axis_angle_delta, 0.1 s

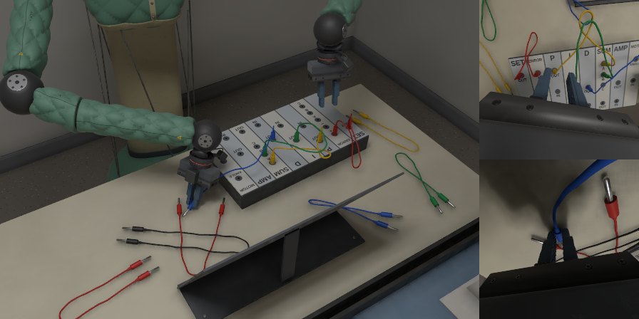R 790 80 820, 29 -27 -92, 69 72 0, 12. L 683 499 1033, 26 0 -97, 0 -100 0, 29. Camera 1775 8 1938, -70 15 -70, 21 98 0

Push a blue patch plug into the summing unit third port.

right position: 0.0 0.0 0.6; gripper: 0.0
left position: 0.0 0.0 0.0
